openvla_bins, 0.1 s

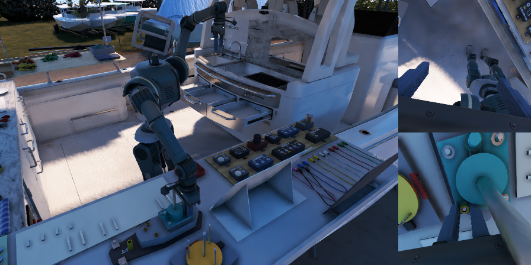R -43 307 1005, 1 86 51, -53 -43 73, 18. L 116 -512 1524, 0 86 51, -31 48 -82, 110. Base. Camera 865, 0 -86 -51

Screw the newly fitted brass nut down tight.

128 128 128 128 144 138 20 128 128 128 128 128 128 255 128 128 128
